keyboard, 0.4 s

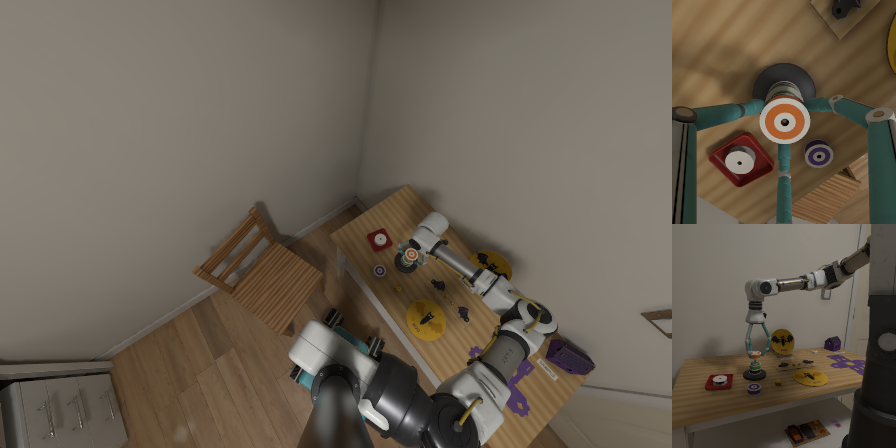R 327 1106 388, 0 100 0, -64 0 -77, 51, tips 0 -31 199, 28 17 199, -28 16 199. Base. Camera 1214, 0 90 44, 100 0 0

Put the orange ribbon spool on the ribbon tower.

> f10 x15
